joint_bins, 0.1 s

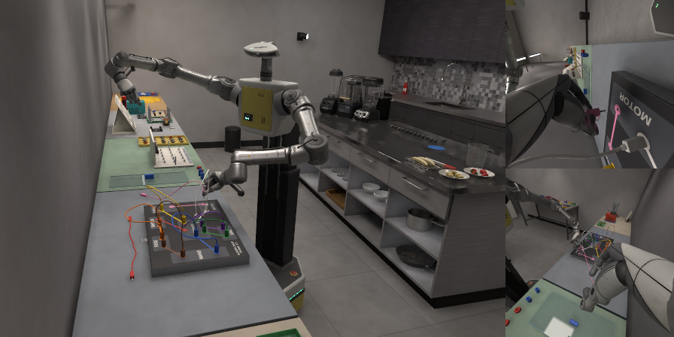R joints 85 86 -73 79 147 -92 -40, 554 -429 422, -41 19 -89, 42 91 0, 14, tips 16 29 122, 18 73 123, 7 47 80, -11 44 71. L joints 45 57 -62 107 121 -35 -128, 577 91 95, 55 -58 -60, 70 71 -5, 1, tips 18 -38 122, 19 -62 123, 7 -49 67, -11 -47 59. Torso joints 846. Base. Camera 1652 1312 759, -72 -62 -32, -66 75 4

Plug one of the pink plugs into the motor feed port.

128 128 128 128 128 128 128 35 128 128 128 128 128 128 128 128 128 128 128 128 127 127 129 126 128 127 126 1 128 128 128 128 128 128 128 128 128 128 128 128 128 128 128 128
